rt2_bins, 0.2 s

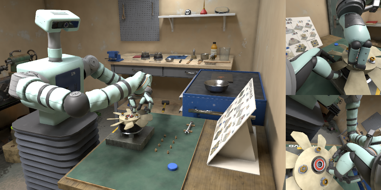R 432 37 138, 0 0 -100, -63 78 0, 5, tips 15 27 90, 15 53 92, 5 37 58. L 463 75 120, -26 -59 -76, -92 40 0, 20, tips 13 -16 105, 12 -61 106, 5 -36 62. Base. Camera 885 -912 583, -37 87 -32, 93 37 -4

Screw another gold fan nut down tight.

0 128 128 128 128 128 128 238 128 128 128 128 127 128 128 129 129 128 128 128 128 128 128 200 128 128 128 128 128 128 128 128 128 128 128 128
